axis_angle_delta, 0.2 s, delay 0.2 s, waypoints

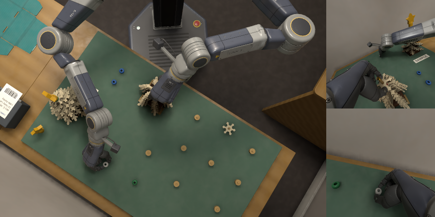R 710 -310 27, 34 25 -91, 66 -75 4, 10, tips 16 29 124, 15 64 125, 7 44 74, -10 40 66, -21 39 59. L 466 -94 188, -11 -22 -97, -81 59 -4, 12, tips 16 -26 124, 16 -63 125, 6 -44 68, -10 -41 61, -21 -40 55. Base. Camera 651 -78 1173, -12 1 -99, 7 100 0

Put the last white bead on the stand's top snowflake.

right position: 0.0 -0.1 -0.1; rotation: -0.96 -0.19 -0.22 0.2; gripper: 0.0; thumb: -0.1 0.4 -0.1; index: 0.1 -0.5 -0.2; middle: 0.0 0.0 -0.2; ring: 0.0 0.1 -0.2; little: 0.0 0.0 -0.1
left position: 0.0 0.0 -0.3; rotation: 0.41 -0.86 0.30 0.1; gripper: 1.5; thumb: 0.0 0.2 0.0; index: 0.0 -0.3 0.0; middle: 0.0 0.0 0.1; ring: 0.0 0.1 0.0; little: 0.0 0.0 0.0
base: 0.0 0.0 0.0
